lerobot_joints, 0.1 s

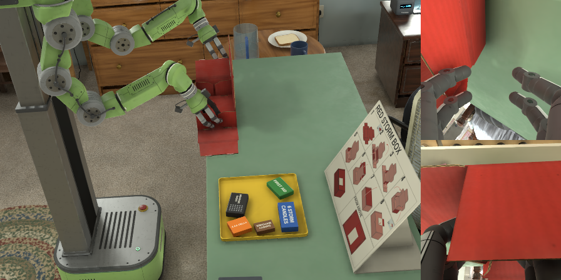R joints -18 -21 39 90 18 -92 -45, 524 -94 26, 53 0 -85, 0 100 0, 0, tips 18 -10 145, 18 6 143, -18 7 143, -18 -8 144. L joints 18 -17 60 70 71 -112 -56, 562 208 116, 45 -44 -77, -2 86 -50, 49, tips 18 33 146, 18 -32 147, -18 -33 147, -18 33 147. Torso joints 741. Base. Camera 572 -1769 1172, -4 81 -59, 100 -1 -8
{"right_j1.pos": -18.4, "right_j2.pos": -21.2, "right_j3.pos": 38.7, "right_j4.pos": 90.3, "right_j5.pos": 17.6, "right_j6.pos": -92.1, "right_j7.pos": -44.7, "right_grip.pos": 0, "right_thumb_x.pos": 18.4, "right_thumb_y.pos": -9.6, "right_thumb_z.pos": 144.6, "right_index_x.pos": 18.4, "right_index_y.pos": 5.9, "right_index_z.pos": 143.2, "right_middle_x.pos": -18.4, "right_middle_y.pos": 7.3, "right_middle_z.pos": 143.4, "right_ring_x.pos": -18.4, "right_ring_y.pos": -8.0, "right_ring_z.pos": 143.8, "left_j1.pos": 18.2, "left_j2.pos": -17.2, "left_j3.pos": 59.8, "left_j4.pos": 70.1, "left_j5.pos": 70.5, "left_j6.pos": -111.7, "left_j7.pos": -55.7, "left_grip.pos": 39, "left_thumb_x.pos": 18.2, "left_thumb_y.pos": 33.2, "left_thumb_z.pos": 146.2, "left_index_x.pos": 18.4, "left_index_y.pos": -32.3, "left_index_z.pos": 146.5, "left_middle_x.pos": -18.4, "left_middle_y.pos": -32.6, "left_middle_z.pos": 146.5, "left_ring_x.pos": -18.4, "left_ring_y.pos": 32.9, "left_ring_z.pos": 146.9, "t1.pos": 740.6, "forward.pos": 0.0, "left.pos": 0.0, "turn_left.pos": 0.0}

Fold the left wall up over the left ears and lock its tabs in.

{"right_j1.pos": -18.3, "right_j2.pos": -20.9, "right_j3.pos": 38.6, "right_j4.pos": 89.9, "right_j5.pos": 17.8, "right_j6.pos": -92.1, "right_j7.pos": -44.8, "right_grip.pos": 0, "right_thumb_x.pos": 18.5, "right_thumb_y.pos": -5.7, "right_thumb_z.pos": 142.9, "right_index_x.pos": 18.4, "right_index_y.pos": 1.7, "right_index_z.pos": 141.6, "right_middle_x.pos": -18.4, "right_middle_y.pos": 1.3, "right_middle_z.pos": 141.0, "right_ring_x.pos": -18.4, "right_ring_y.pos": -0.5, "right_ring_z.pos": 140.9, "left_j1.pos": 8.3, "left_j2.pos": -19.4, "left_j3.pos": 62.5, "left_j4.pos": 74.5, "left_j5.pos": 58.6, "left_j6.pos": -112.0, "left_j7.pos": -50.0, "left_grip.pos": 40, "left_thumb_x.pos": 18.4, "left_thumb_y.pos": 33.2, "left_thumb_z.pos": 146.3, "left_index_x.pos": 18.4, "left_index_y.pos": -32.8, "left_index_z.pos": 146.6, "left_middle_x.pos": -18.4, "left_middle_y.pos": -32.6, "left_middle_z.pos": 146.4, "left_ring_x.pos": -18.4, "left_ring_y.pos": 32.7, "left_ring_z.pos": 146.9, "t1.pos": 740.5, "forward.pos": 0.0, "left.pos": 0.0, "turn_left.pos": 0.0}
